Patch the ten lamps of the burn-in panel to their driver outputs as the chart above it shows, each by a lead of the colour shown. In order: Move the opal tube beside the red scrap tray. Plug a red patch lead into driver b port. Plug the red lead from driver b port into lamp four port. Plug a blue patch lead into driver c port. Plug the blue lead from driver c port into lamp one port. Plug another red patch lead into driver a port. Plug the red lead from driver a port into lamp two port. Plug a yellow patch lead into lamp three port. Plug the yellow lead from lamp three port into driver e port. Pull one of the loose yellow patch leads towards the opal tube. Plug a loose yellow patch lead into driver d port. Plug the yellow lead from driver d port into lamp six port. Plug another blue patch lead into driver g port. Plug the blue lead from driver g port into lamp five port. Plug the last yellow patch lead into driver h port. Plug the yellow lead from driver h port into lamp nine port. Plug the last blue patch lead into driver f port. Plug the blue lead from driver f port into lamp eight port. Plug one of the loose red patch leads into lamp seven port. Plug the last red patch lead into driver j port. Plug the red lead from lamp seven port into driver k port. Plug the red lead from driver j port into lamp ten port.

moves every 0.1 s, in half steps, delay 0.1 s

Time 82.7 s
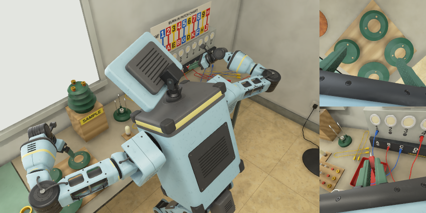C543 R537723573424561523530501595010e637699511 L371741427506597524597500475110e399692345

R424594506492528480500e446488589
R422596505489528482500
R423586508491526484500
R446562504494518489500
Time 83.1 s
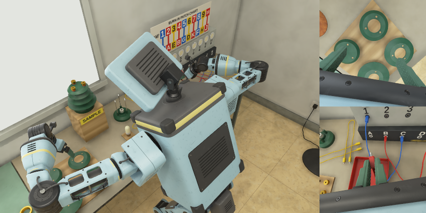C543 R523741574438572533547500588010e626696529 L371741428506597524597500475110e399692345

hold
R496502497
hold
hold
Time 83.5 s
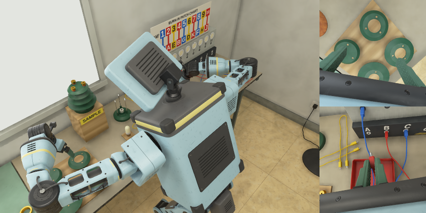C543 R515752575447577536556500583010e618697537 L371741428506597524597500475110e399692345

hold
hold
hold
R465540503495510493500
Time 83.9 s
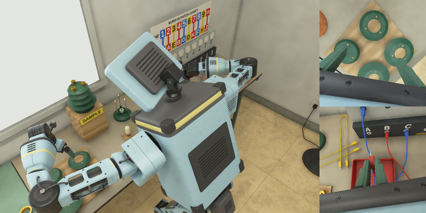C543 R514752575447577536556500583010e618697537 L371741428506597524597500475110e399692345

R431580509490520488500
R415594518490522488500
R420588525490520488500e382528561
R433574528492518490500e394524545
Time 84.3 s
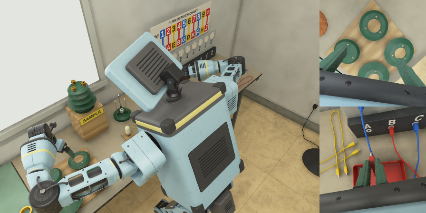C543 R505763576455581537563500577010e601701549 L371741427506597524597500475110e399692345

R445558532493514493500
R460542529
R473524523498504500500
R487510514500502500500
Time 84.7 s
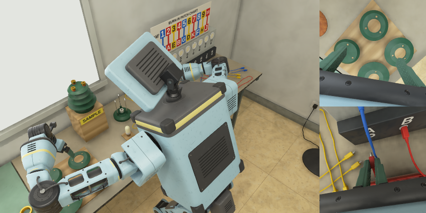C543 R490779583465586537572500569010e582706556 L371741428506597524597500475110e399692345

hold
hold
hold
R500502510498498500500
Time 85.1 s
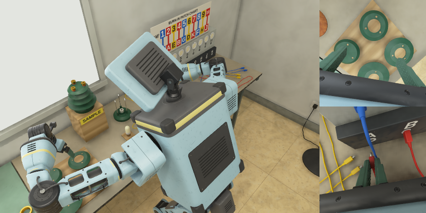C543 R488780585465586537573500569010e580707556 L371741428506597524597500475110e399692345

R500502520
R496502522498498498500
R492502519
R489500516
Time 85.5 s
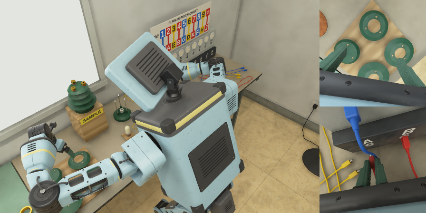C543 R488781589466587535572500570010e579707556 L371741428506597524597500475110e399692345

R489500512
R489500512
R489500512
R490502510
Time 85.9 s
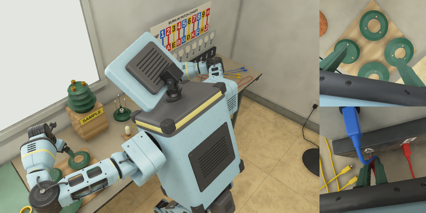C543 R486781591466587536572500570010e576707557 L371741428506597524597500475110e399692345

R490500510
R489498514
R489498516
R489498514502500502500
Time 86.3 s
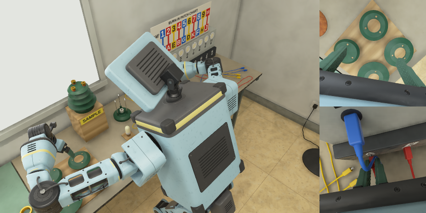C543 R484781592467588534572500570010e574708557 L371741427506597524597500475110e399692345

hold
hold
hold
R499498504
R502498498
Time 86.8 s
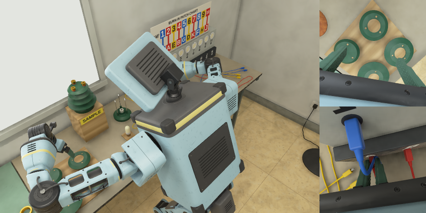C543 R484781593466588534571500570010e573708557 L371741427506597524597500475110e399692345

R502498498
R502498498
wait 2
R500500500
hold
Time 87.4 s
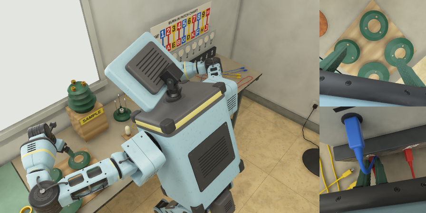C543 R484781593466587535571500570010e574708557 L371741428506597524597500475110e399692345

hold
hold
R502500500500500500514
R502500500500500500511
hold
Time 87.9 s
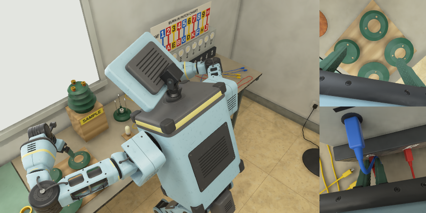C543 R484781593465587535571500570016e574708557 L371741428506597524597500475110e399692345

hold
R500500498
R511488488
R523472476
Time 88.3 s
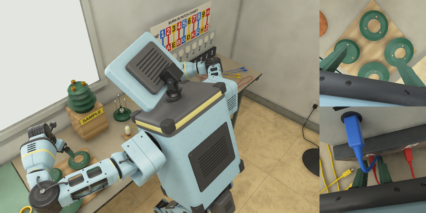C543 R484781593466587535571500570021e574708557 L371741428506597524597500475110e399692345

R538452461
R547436448
R546420450
R539412457
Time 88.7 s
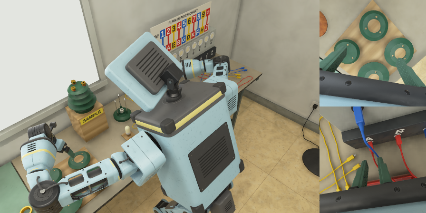C543 R493769583465587535571500570021e585704555 L371741428506597524597500475110e399692345

R532418463
R524428470e533474488
R518446479e520476492
R512462488
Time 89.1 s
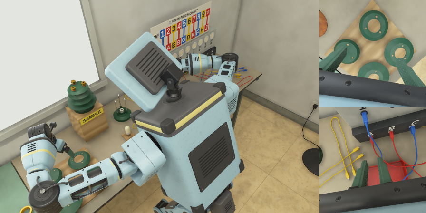C543 R499752576465587536571500570021e595698552 L371741428506597524597500475110e399692345

R505480493
hold
hold
hold
hold
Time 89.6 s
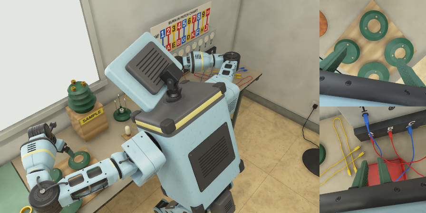C543 R501748575466587535572500570021e597696551 L371741428506597524597500475110e399692345

B500499500
B500494500
B501487500
B501480500
B501474500
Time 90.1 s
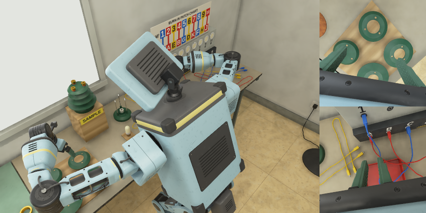C543 R502748576466587536572500570021e598696553 L373742429506597524597500475110e401692347

B501470500
B501468500
B501468500
B501470500
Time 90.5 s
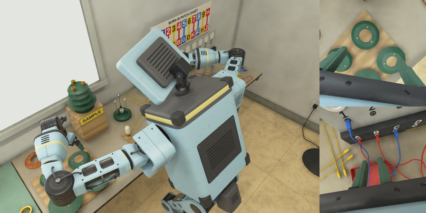C543 R510748585466587535572500570021e607696562 L381741437506597524597500475110e410692356

B501474500
B501479500
B500485500
B500492500
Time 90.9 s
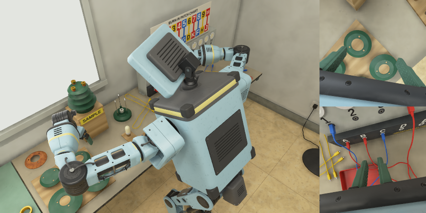C543 R519748594465587535572500570021e615696571 L390741446506597523597500475110e418692364

hold
hold
hold
hold
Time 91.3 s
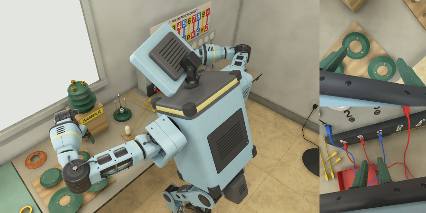C543 R521748596466587535571500570021e617696572 L392741448506597524597500475110e420692366

hold
R514510489500490500500
R529522477500478500500
R543532466500464500500
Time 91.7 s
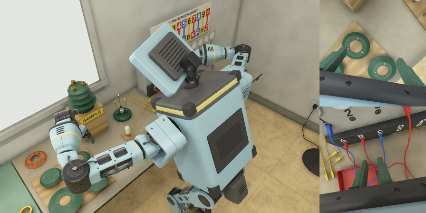C543 R522749595465587534569500572021e619696571 L392741448506597524597500475110e420692366

R553536459502452500500
R553538457500446500500
R550536461500444500500
R548534462500444500500
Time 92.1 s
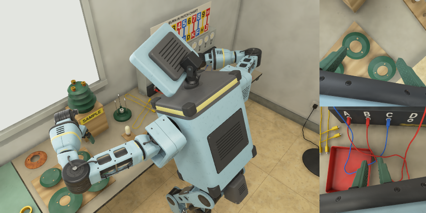C543 R532755588456587523547499589021e633698563 L392741448506597524597500475110e420692366

R548534460500444500500
R548534460500444500500
R548534460502444500500
R550538461502446500500
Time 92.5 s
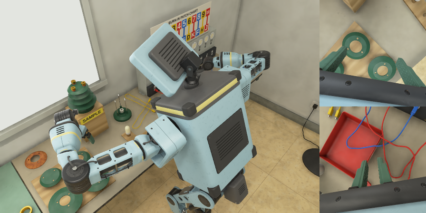C543 R544764578450587500501500600021e642697554 L392741448506597524597500475110e420692366

R552544461500446500500
R548546464500452500500
R538548471500462500500
R526544483500478498500
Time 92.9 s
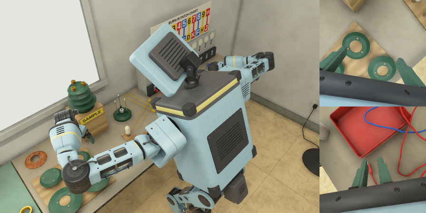C543 R554772570453586483466500594021e646696551 L392741448506597524597500475110e420692366

R512534492500490498500
R505520497
hold
R500500500
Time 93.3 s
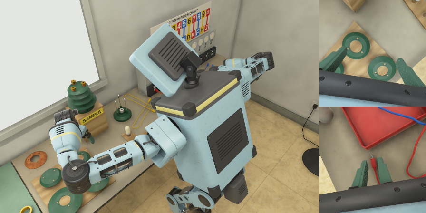C543 R558780567456587476453500588021e645697551 L392741448506597524597500475110e420692366

hold
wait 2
R502516500
R502530500
R502536500500498500500
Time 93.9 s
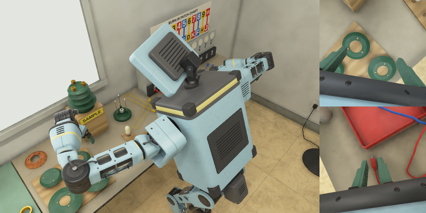C543 R558780567456587476453500588021e644697552 L392741448506597524597500475110e420692366

R502534500
R500526500
R502516500
R500506500
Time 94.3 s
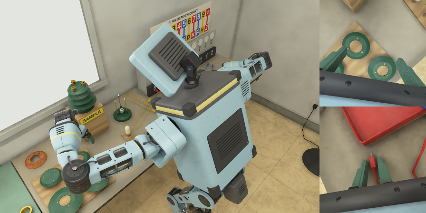C543 R559789567456587476452500588021e642699554 L392741448506597524597500475110e420692366

hold
hold
hold
R500500500500500500478
hold
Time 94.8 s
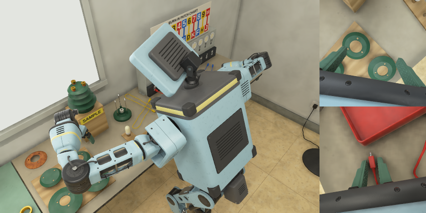C543 R559789567456587476452500588021e642699555 L392741448506597524597500475110e420692366

hold
hold
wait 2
R500474500500502502500
R503444496500508502500e526490470
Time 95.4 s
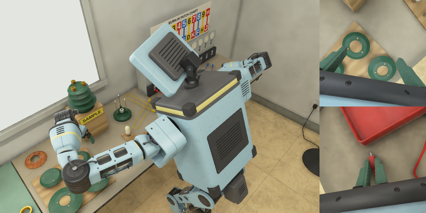C543 R559789567456587476452500588010e642699555 L392741448506597524597500475110e420692366

R507418487500520500500e547486448
R508402479500532500500e552488431
R492408478500538502500e537488444
R470430484498542502500
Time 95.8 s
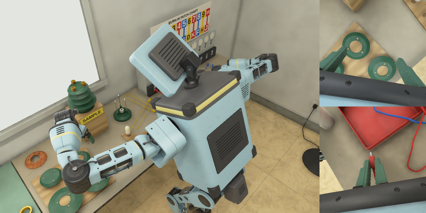C543 R560772565453587483465499594010e651696544 L392741448506597524597500475110e420692366

R442454513498544502500
R419472541498546502500
R410482554498548502500
R412484556500548500500
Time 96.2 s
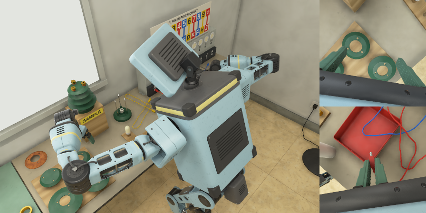C543 R551762565450586497493500600010e648696547 L392741448506597524597500475110e420692366

R414486555500548500500
R414486557500550502500
R414484557500548502500e405502567
R414484557500546500500
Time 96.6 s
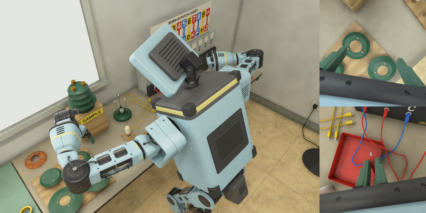C543 R529758579452586517534500594010e631699564 L392741448506597524597500475110e420692366

R413486561500546500500
R413494561500542500500
R423500559500534500500
R439506553500526500500
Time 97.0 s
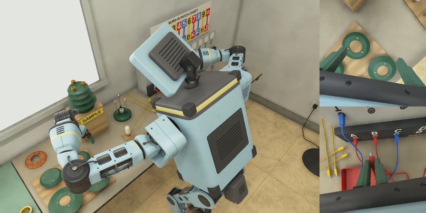C543 R510755592461586532563500578010e608699576 L392741448506597523597500475110e420692366

R457508543500516502500e445502512
R474508530
R489506516500502500500
hold
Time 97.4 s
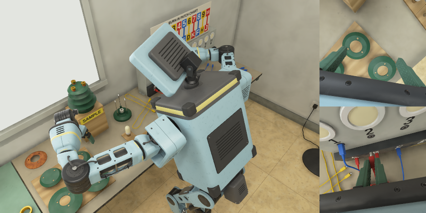C543 R499757601465586537573500569010e595700579 L392741448506597524597500475110e420692366

R500500500
hold
R500500502
R498502512498498498500
R496502520498496498500
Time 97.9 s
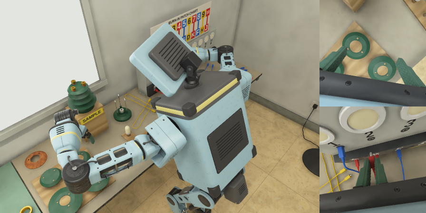C543 R498757603465586537573500569010e594700579 L392741448506597524597500475110e420692366

R494500521498496498500
R490500520
R489500516
R489502512
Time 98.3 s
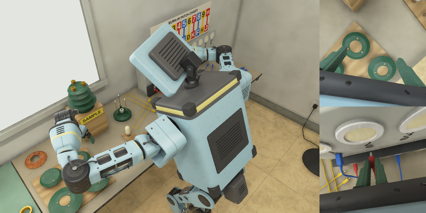C543 R496757607466587535571500570010e592700579 L392741448506597524597500475110e420692366

R489500512
R489500512
R490500510
R489498512
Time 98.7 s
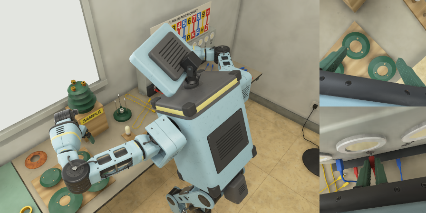C543 R494758610466588535571500570010e589701579 L392741448506597524597500475110e420692366

R489498514
R489498514
R489498514
hold
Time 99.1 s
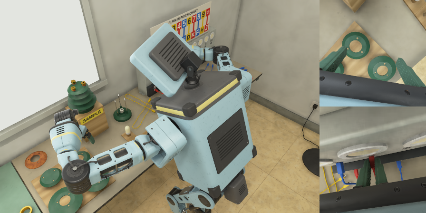C543 R493758611467588534571500570010e587701579 L392741448506597524597500475110e420692366

hold
R499498504
R502498498
R502498498
R502498498
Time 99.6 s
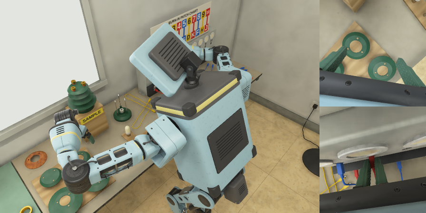C543 R493758611466588535571500570010e587701579 L392741448506597524597500475110e420692366

hold
hold
R502498498500500500514
R502498498500500500511
hold
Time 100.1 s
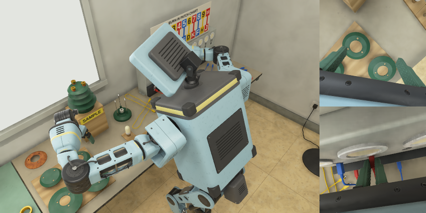C543 R493758611466587535571500570016e588701579 L392741448506597524597500475110e420692366

hold
R502498498
R511482488
R525464476e531478498
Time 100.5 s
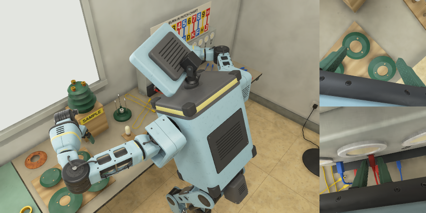C543 R494757610466587535571500570021e588701579 L392741448506597524597500475110e420692366

R550456471498498498500
R571462469496494497500
R591484463496492497500
R606508457497490495500
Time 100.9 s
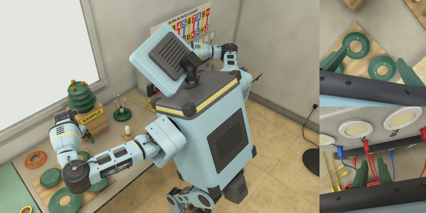C543 R506748604466588533569500572021e599697578 L392741448506597524597500475110e420692366

R610520456495488495500
R610520456495488495500
R611520454495488495500
R611522454495486493500
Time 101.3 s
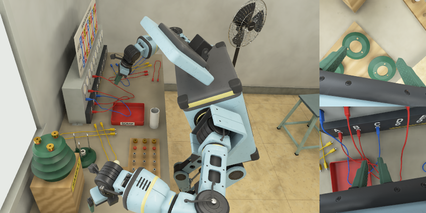C539 R444737591456590495487500599021e528683643 L460727392487597521584500554110e540678356

R609522550502486492500
R609520550501486490500
R607520551502486492500e621494498
R607520551502486492500e624498487
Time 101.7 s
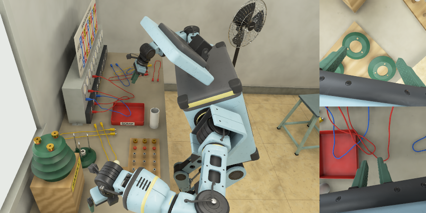C539 R471742604463592491475500597021e554681647 L460727392487597521584500554110e540678356

R609520550502484492500e622496476
R609518550502484492500e614488467
R607518551502486492500e611482459
R607522551505486492500e604480452
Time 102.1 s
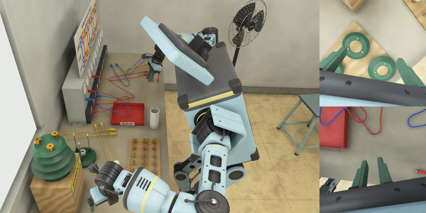C539 R495746615469594488464500593021e582680643 L460727392487597521584500554110e540678356

R609520550505486492500e596480445
R609518550503488493500e588480441
R608520553503488493500e580482439
R604520551503490493500e566484440
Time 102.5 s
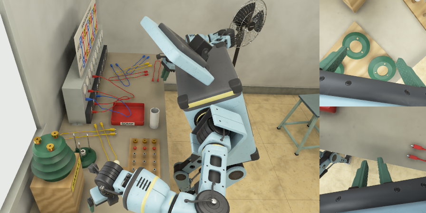C539 R516749625474596488456500590021e604676631 L460727392487597521584500554110e540678356

R593516543501492494500e556488446
R579512536502492496500e536476459
R557510528502494496500e514462477
R539508521e501460490
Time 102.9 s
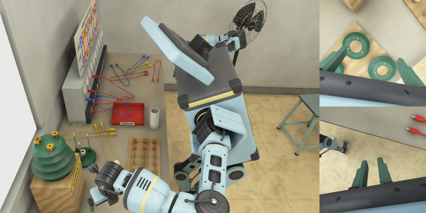C539 R538753636479597488450500586021e616672619 L460727392487597521584500554110e540677356

R518504510e498476497
hold
R500500500
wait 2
B500499500
